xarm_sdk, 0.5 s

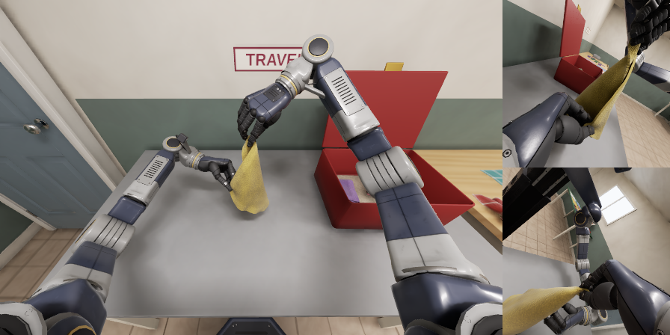R 485 2 1170, 4 44 -90, -76 59 25, 0, tips 16 44 124, 23 54 127, 2 47 124, -13 47 122, -28 49 109. L 480 64 995, -77 -48 -41, -53 85 0, 0, tips 16 -39 125, 21 -53 126, 5 -49 127, -13 -47 122, -27 -49 109. Base. Head 0 42. Camera 118 1 1405, 74 0 -67, 0 -100 0
right.set_servo_cartesian([485.2, 1.9, 1169.8, 164.2, 21.1, -133.8])
right.set_gripper_position(0)
right.move_thumb(15.5, 44.3, 124.3)
right.move_index(22.8, 53.8, 126.7)
right.move_middle(2.3, 47.4, 124.0)
right.move_ring(-13.0, 46.9, 121.5)
right.move_little(-27.6, 49.0, 109.2)
left.set_servo_cartesian([479.7, 64.2, 995.4, -179.8, -65.9, -148.2])
left.set_gripper_position(0)
left.move_thumb(15.8, -39.2, 125.2)
left.move_index(20.9, -52.7, 126.1)
left.move_middle(5.3, -49.4, 126.6)
left.move_ring(-12.5, -47.3, 121.8)
left.move_little(-27.1, -48.7, 109.3)
base.move(0.0, 0.0, 0.0)
head.move(0.0, 42.0)

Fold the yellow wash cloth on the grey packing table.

right.set_servo_cartesian([487.0, -7.3, 1169.7, 163.8, 19.7, -144.8])
right.move_thumb(19.5, 78.4, 105.7)
right.move_index(18.3, 29.5, 115.5)
right.move_middle(4.4, 40.4, 120.1)
right.move_little(-28.0, 49.4, 109.1)
left.set_servo_cartesian([480.5, 70.5, 1002.8, -178.4, -61.1, -146.0])
left.move_thumb(19.6, -77.6, 104.8)
left.move_index(19.2, -31.3, 115.7)
left.move_middle(4.9, -37.4, 119.5)
left.move_ring(-12.5, -47.2, 121.8)
left.move_little(-27.5, -49.4, 109.3)
base.move(0.0, -0.1, 0.0)
